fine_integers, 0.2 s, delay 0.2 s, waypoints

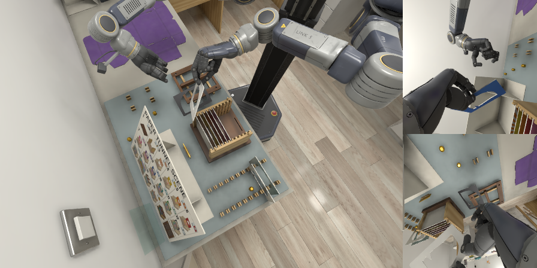R 469 -313 251, 4 96 -29, -36 -26 -90, 23, tips 17 21 107, 16 73 107, 6 44 74, -10 41 65, -21 39 59. L 450 -190 310, 74 -4 -67, -28 89 -36, 0, tips 15 -40 124, 24 -51 125, 5 -51 124, -11 -43 56, -22 -42 51. Base. Camera 760 -16 813, -29 -16 -94, -47 88 -1
46948,-31276,25095,-18360,3715,2133,2285,1694,2056,10661,1650,7317,10747,643,4364,7400,-1032,4145,6488,-2115,3892,5937,45040,-18954,30972,-5196,22664,-2804,0,1504,-3975,12365,2419,-5104,12501,472,-5119,12449,-1053,-4319,5564,-2200,-4177,5083,0,0,0

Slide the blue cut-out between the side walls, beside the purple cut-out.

46902,-31218,25167,-18416,3673,2106,2232,1690,2068,10656,1641,7323,10740,644,4366,7412,-1029,3996,6615,-2075,3902,5956,46247,-12665,29972,-10229,26008,-1767,7,1818,-6122,11335,2032,-3854,11919,524,-4234,11859,-1077,-4353,5541,-2156,-4172,5081,11,-2,2
